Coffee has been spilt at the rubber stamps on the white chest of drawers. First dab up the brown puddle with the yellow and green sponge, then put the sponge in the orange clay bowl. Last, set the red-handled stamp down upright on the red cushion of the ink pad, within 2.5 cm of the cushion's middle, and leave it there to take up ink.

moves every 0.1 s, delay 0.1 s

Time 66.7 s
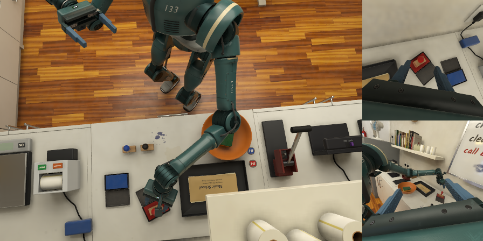C578 R437662350571508430439458433110e399728415 L477725211478581445407500537060e542702290

hold
hold
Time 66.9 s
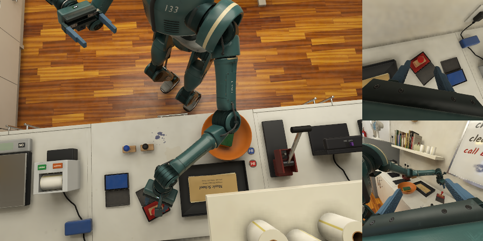C578 R437662350571508430439458433110e399728415 L477725211478581445407500537060e542702290

done
